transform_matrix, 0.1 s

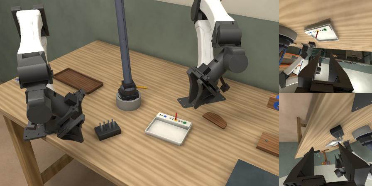R 202 -211 84, 3 70 -71, -98 16 12, 75. L 212 171 113, 6 -73 -68, 99 12 -4, 31. Camera 842 -225 630, -79 25 -55, 30 95 0
right matrix: -0.199 -0.979 0.031 0.202 -0.693 0.163 0.702 -0.211 -0.693 0.118 -0.712 0.084; gripper: 0.075
left matrix: -0.107 0.992 0.063 0.212 0.670 0.119 -0.732 0.171 -0.734 -0.036 -0.678 0.113; gripper: 0.031

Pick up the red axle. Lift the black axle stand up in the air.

right matrix: -0.078 -0.997 -0.030 0.188 -0.702 0.033 0.711 -0.201 -0.708 0.077 -0.702 0.076
left matrix: -0.047 0.999 0.015 0.203 0.645 0.042 -0.763 0.166 -0.763 -0.026 -0.646 0.103
